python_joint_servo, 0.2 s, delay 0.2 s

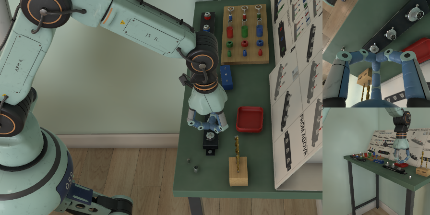R joints -2 20 98 0 51 -11, 481 17 55, 1 0 -100, 97 23 1, 0, tips 0 -7 132, 7 3 132, -6 3 132. Torso joints 191. Camera 552 -797 958, -16 70 -70, 99 8 -15
arm.servo_j([-0.034, 0.346, 1.705, -0.005, 0.899, -0.198])
arm.gripper.move(0.000)
arm.move_thumb(0.000, -0.007, 0.132)
arm.move_index(0.007, 0.003, 0.132)
arm.move_middle(-0.006, 0.003, 0.132)
torso.move(0.191)

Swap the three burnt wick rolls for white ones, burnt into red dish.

arm.servo_j([-0.071, 0.412, 1.548, -0.012, 0.990, -0.421])
arm.move_thumb(0.000, -0.001, 0.127)
arm.move_index(0.000, 0.000, 0.127)
arm.move_middle(0.002, -0.001, 0.126)
